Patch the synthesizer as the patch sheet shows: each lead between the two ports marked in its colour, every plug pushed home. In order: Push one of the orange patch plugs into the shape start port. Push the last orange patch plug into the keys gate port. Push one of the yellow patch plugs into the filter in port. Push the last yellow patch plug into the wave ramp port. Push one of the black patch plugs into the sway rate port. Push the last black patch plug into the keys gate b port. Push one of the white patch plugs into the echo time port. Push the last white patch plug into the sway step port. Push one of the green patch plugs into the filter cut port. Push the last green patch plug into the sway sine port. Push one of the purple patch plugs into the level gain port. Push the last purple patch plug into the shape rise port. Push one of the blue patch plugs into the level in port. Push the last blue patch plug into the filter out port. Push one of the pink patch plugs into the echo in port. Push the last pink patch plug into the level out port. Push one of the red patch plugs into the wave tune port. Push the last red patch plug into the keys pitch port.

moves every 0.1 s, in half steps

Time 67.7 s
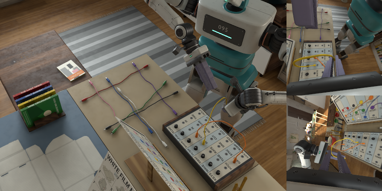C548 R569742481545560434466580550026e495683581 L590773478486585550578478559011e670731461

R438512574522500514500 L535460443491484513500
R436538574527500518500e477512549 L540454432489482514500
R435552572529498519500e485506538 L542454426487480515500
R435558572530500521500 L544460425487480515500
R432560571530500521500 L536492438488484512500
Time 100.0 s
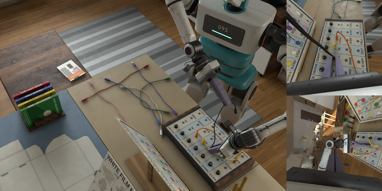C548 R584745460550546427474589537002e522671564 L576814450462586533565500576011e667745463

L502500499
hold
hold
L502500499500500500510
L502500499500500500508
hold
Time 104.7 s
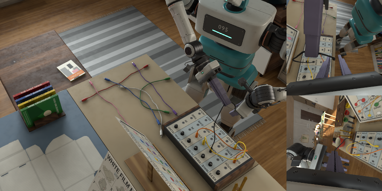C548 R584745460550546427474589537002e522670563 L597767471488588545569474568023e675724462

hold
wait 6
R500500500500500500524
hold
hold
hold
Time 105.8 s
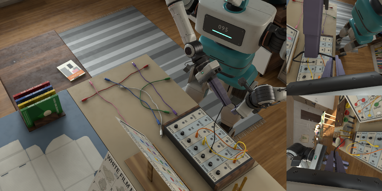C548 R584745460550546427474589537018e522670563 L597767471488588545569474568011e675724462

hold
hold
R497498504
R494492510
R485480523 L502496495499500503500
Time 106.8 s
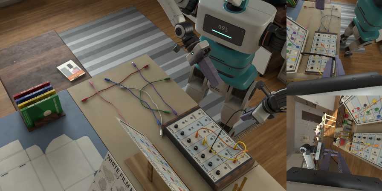C548 R573731477550545426474589537026e505670583 L605762456473588539568489573011e684724466

R470466543 L542492422490492520500
R482478527 L536530436493494517500
R491490513 L524568457495496512500e533510517
L508592480495498504500e523512515
L500600496e510516506
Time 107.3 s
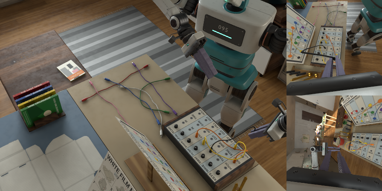C548 R569727482550546427474589537026e495677593 L611777444462586533566500575011e693726471

R500500500 L500604500
L500602500
L500600500
L500586500
L501562502
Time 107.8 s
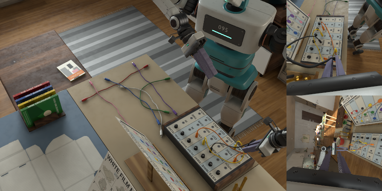C548 R569727482550546427474589537026e495678592 L611803444462586533566500575011e693732471

L500538500
L500522500
L500512500
hold
hold
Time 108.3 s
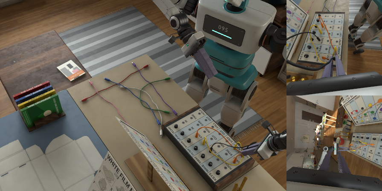C548 R569727482550546427474589537026e495678592 L611808444462587532565501576011e692734471

L498500501
hold
hold
hold
hold
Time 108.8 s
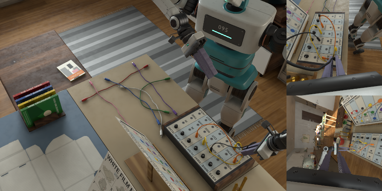C548 R569727482550546427474589537026e495678592 L611808444462587532566501576011e692734471

hold
R494504505502504499500
R485512514506508499500
R471524527513512500500
R458532538521518501500
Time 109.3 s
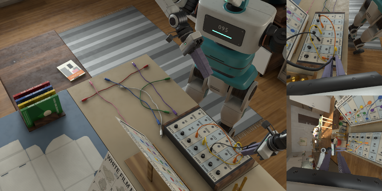C548 R564731486545551427477586546026e496675596 L611808444462587532566501576011e692734471

R449540545524522499500
R446544549526524499500
R443544552527524500500e500496542
R444544554528524502500e488512539
R444546554527524500500e478526533
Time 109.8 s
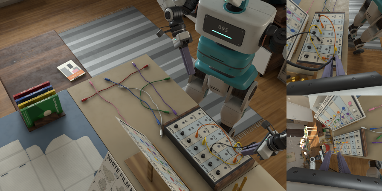C548 R549742501529568433491572569026e496673608 L611808444462587532566501576011e692734471

R443546552527526500500e474532528
R444546554527526500500e475534526
R444546554527524500500e476538523
R444548554529524499500e478534519
R445548556529524499491e484530517
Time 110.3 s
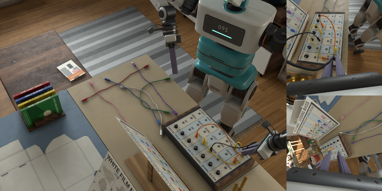C548 R533756516515584447511552585026e489683616 L611807444462587532566501576011e692734471

R445550556528524502500e484532517
R445552556528526502500e484534512
R445554556527526500500e484536512
R445556556527524500500e483538511
R446560558527524500500e484542508
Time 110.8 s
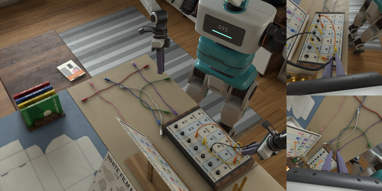C548 R517771532505595468532529590017e484694621 L611807444462587532565501576011e692734471

R446562558527524500500e489536505
R447566557527524500500e488540503
R449570556527524500500e487542502
R454578551523522502500e488544499 L500500500
R459584544521520503500e489540492
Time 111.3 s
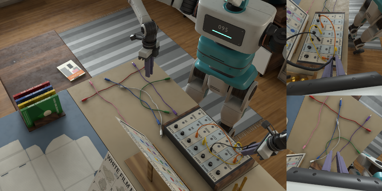C548 R504791547501600491552507585017e480706623 L611808444462587532566501576011e692734471

R468590535516516501500e491544486
R476594527512512501500e492542484
R485590519507508501500e493542481
R493580508504504500500e492542488
R497558504e496530491
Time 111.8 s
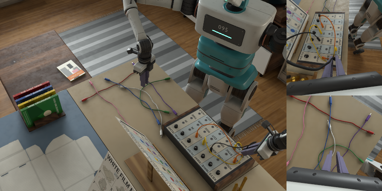C548 R499815552500600501559499581017e478718619 L611808444462587532566501576011e692734471

R498536501e498516492
R500516500e499506498
Re500500500
hold
hold
L500502500
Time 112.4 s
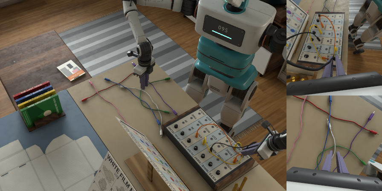C548 R498818552500600500559500581017e478720618 L611808444462587532566501576011e692734471

L500506500
L498510501
L498512501
L499514498
L499514498e497498499
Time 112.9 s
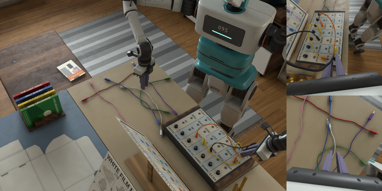C548 R498818552500600500559500581017e478720618 L611810444462587532566501575011e692735471

L500510500e497498499
L500508500e496498497
hold
hold
hold
L500508500
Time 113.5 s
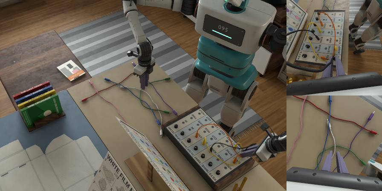C548 R499818552500600500559500581017e478720618 L611811444462587533566500575011e691734470

R500502500 L500512500
R502508499500502500500 L500520500
R505518497500506500500 L500522500
R508534494500510500500 L500524500
R508546494500514500500 L500524500
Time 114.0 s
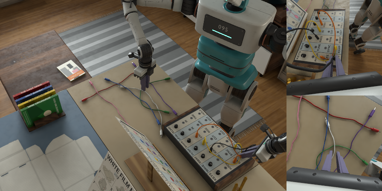C548 R499821552500600500561500579017e478721615 L611813444461586533566501576011e691735470

R505542496500510500500 L500518500
R503532496 L500516500
R501520497 L500510500
R500512500 L500504500
L500502500
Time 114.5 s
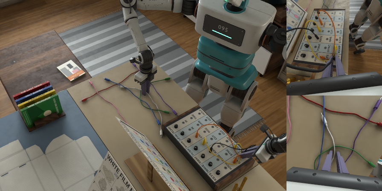C548 R500830552500600500566500575017e477725612 L611814444462586533566500575011e691735470

hold
hold
R500504500500500500483
hold
hold
hold
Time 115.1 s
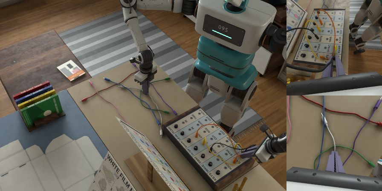C548 R500830552500600500566500575002e477725612 L611814444462586533566501576011e691735470

R499502498
R499492498
R500476500
R500448500
R500424500
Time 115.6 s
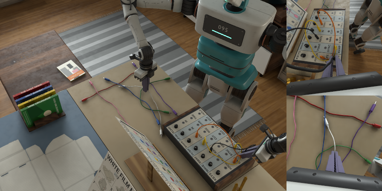C548 R500822551500600499566501575002e477723615 L611814444462586533566501576011e691735470

R501408497498496501500e504464531
R502402495496492500500e507464532
R503400492493488499500e509470536
R505400491489482501500
R505402488487476500500
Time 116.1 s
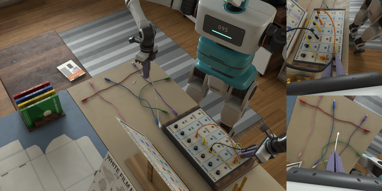C548 R501794550500600491556508582002e480715625 L611814444462586533566501576011e691735470

R506404486485472501500
R507410483480470501500
R507414483480470501500
R508414485480472501500
R508414485480472501500
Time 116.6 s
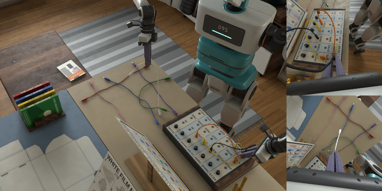C548 R503769546504596473531525592002e483713636 L611814444462586533566501576011e691735470

R510414484480470501500e511486517
R509414482482470500500
R508412485480470501500
R509414487480470501500
R508420485483474502500
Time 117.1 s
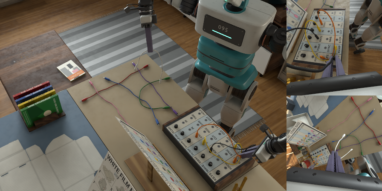C548 R506744541513590458504542591002e485711639 L611814444462586532566501576011e691735470

R507430488485478501500
R506450490487484500500
R504470494491490500500
R501486497
R502496499500498500500
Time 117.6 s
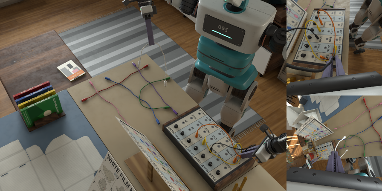C548 R507734540518586452494550587002e485709639 L611814444462586533566501576011e691735470

hold
hold
hold
hold
hold
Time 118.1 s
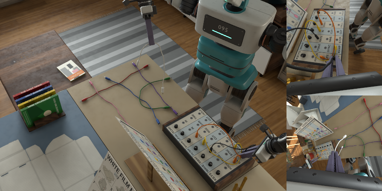C548 R507734540518586452493550587002e485709639 L611814444462586533566501576011e691735470

hold
hold
hold
hold
hold
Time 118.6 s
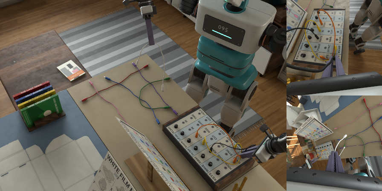C548 R507734540518586452493549587002e485709639 L611814444462586533566501576011e691735470

hold
hold
hold
hold
hold
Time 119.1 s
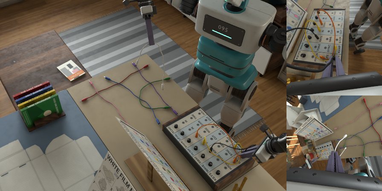C548 R507734540518586452493549587002e485709639 L611814444462586533566501576011e691735470

hold
hold
hold
hold
hold
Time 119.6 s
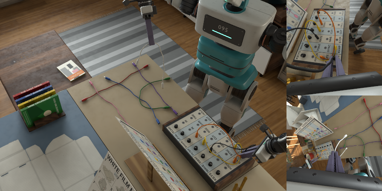C548 R507734540518586452493549587002e485709639 L611814444462586533566501576011e691735470

hold
hold
hold
hold
hold
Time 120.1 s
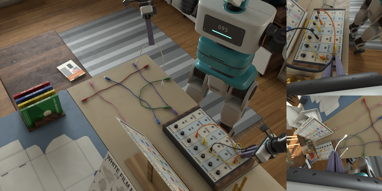C548 R507734540518586452493549587002e485709639 L611814444462586533566501576011e691735470

hold
hold
hold
hold
hold
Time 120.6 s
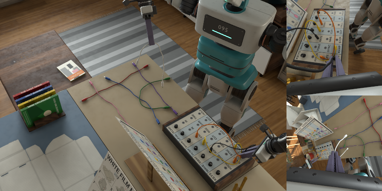C548 R507734540518586452493549587002e485709639 L611814444462586533566501576011e691735470

hold
hold
hold
hold
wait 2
L500502500500500500510
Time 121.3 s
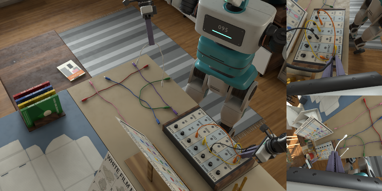C548 R507734540518586452493549587002e485709639 L611814444462586533566501576011e691735470

L500502500500500500508
hold
hold
hold
hold
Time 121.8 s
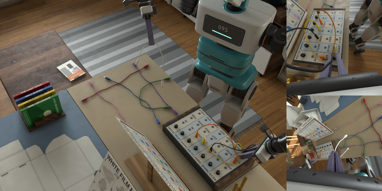C548 R507734540518586452493549587002e485709639 L611814444462586533565500576019e691735470

L501494497
L503484496
R499498498 L506464495
R503494496500498500500 L509436491
R507484492498496501500 L509414491
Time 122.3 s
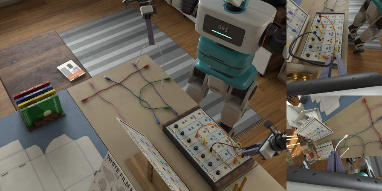C548 R508733539518586452493550587002e485709638 L613803443462587532565501576019e693733471

R511472486496494500500 L504404498
R517462481494492501500 L500398500
R520456477494492501500e499472480 L500396500
R522450472491490500500e501468475 L500398500
R528444466491488500500e500466469 L500398500
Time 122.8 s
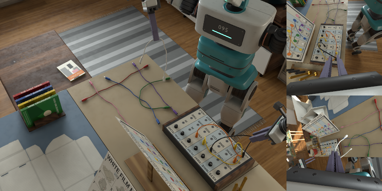C548 R513721533522583449485555582002e484702633 L613774443462587532565501576019e694727471

R533440462491488500500 L495398504
R538436455489486501500 L488400512
R543436450487484502500e499480476 L474416528502500499526e481476489
R545436447487484502500e508460447 L451442550e481480489
R548436443489484501500e511456441 L438464568e480488490
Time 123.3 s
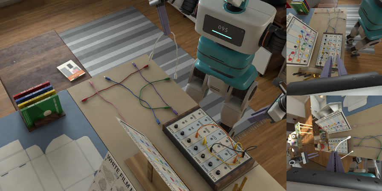C548 R523705521528579445474562574002e485691619 L607753449462587532565500576019e689721469

R550442438488484499500e513460440 L431478573
R552450437488486499500 L429482574
R551458440489486501500 L428482575501500502500
R545466447491488500500 L429484574
R540470454491490500500 L430484576
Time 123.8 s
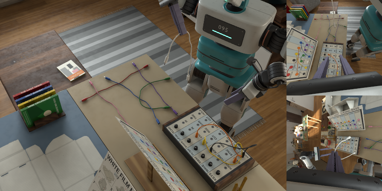C548 R538691503537573443464568564002e490682602 L585747472462587532565500576045e680719464

R533476462493492499500 L430482576
R525482468493494499500 L429482574e441480484
R521486474496496500500 L432482571e438476488
R518490478496496500500e512488483 L437484566e440478491
R516494483 L449488556
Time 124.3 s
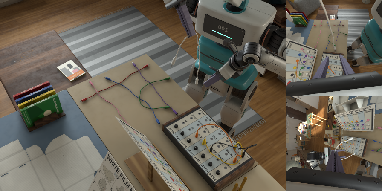C548 R545687495540571442460571559002e493679594 L567742492462587532565500576045e663713460

R509496491498498501500 L466492536
R504498494 L481494520
hold
hold
hold
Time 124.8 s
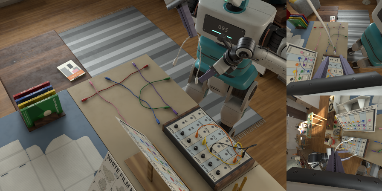C548 R546687494540571442460571558002e494678593 L563741496462587532565500576045e657712460

hold
hold
hold
hold
hold
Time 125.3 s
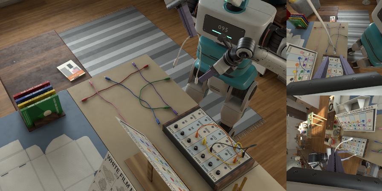C548 R546687494540571442460571558002e494678593 L563742496462587533565500576045e657712460

hold
L497506504502498499500
L494514505501498497500
L491524509501500497500
L487532515503500496489
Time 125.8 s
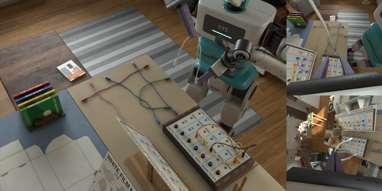C548 R546687494540571442460571558002e494678593 L562746497463587533565498576045e656713459

L483536519503500496500
L479536521501500497500
L480528519501500497500
L485520514
L489512510
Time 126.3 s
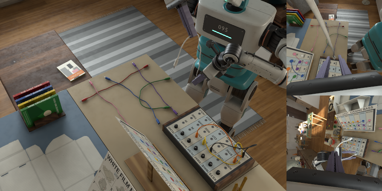C548 R546687494540571442460571558002e494678593 L557753502466587534565496576034e650715459

L495506507
L496502502
hold
L500500500
L500500500500500500466
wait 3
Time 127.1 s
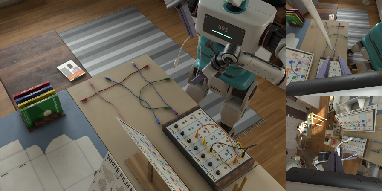C548 R546687494540571442460571558002e494678593 L556754503465587534565496576034e649716459

hold
hold
hold
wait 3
R500510500
R501524502 L502502499
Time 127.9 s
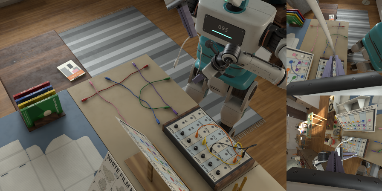C548 R546688494540571442460571558002e494679593 L556754503465587534565496576011e649716459

R500546500 L503510492499500503500
R500566500 L506522484498500505500
R500582500 L509548482498500505500e529518499
R500592500 L507574483497500504500
R500594500e478534515 L504592489
